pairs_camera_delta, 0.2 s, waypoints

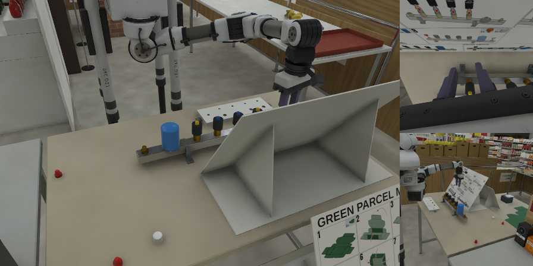R 259 -71 847, -1 80 60, -81 34 -47, 34. Base. Camera 1482, 2 -80 -60

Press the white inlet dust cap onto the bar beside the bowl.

position x=+0 y=+0 z=+0 | base forward=+1 left=+0 turn_left=+0.0
